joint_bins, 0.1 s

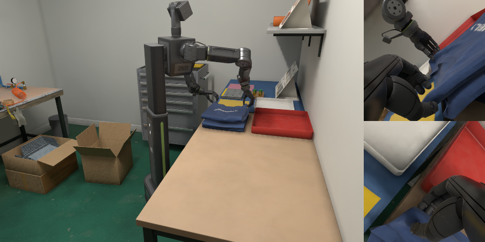R joints 86 25 -125 85 68 -58 113, 533 -144 873, -25 21 -95, 72 -61 -32, 21, tips 12 23 105, 18 56 105, 3 56 105, -10 56 102, -23 58 92. L joints 54 41 -122 117 -51 -56 110, 362 20 874, 42 -36 -83, -64 54 -55, 20, tips 12 -23 105, 18 -56 105, 3 -56 105, -11 -56 102, -23 -58 92. Torso joints 825. Base. Camera -592 -1706 1496, 34 86 -37, 93 -37 -2

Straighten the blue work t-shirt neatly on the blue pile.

128 128 129 130 123 124 131 77 128 128 128 128 129 128 128 129 128 128 128 128 128 128 128 130 130 127 132 134 128 124 77 128 128 128 128 128 128 128 128 128 128 128 128 128 128 128 126 128 128 128
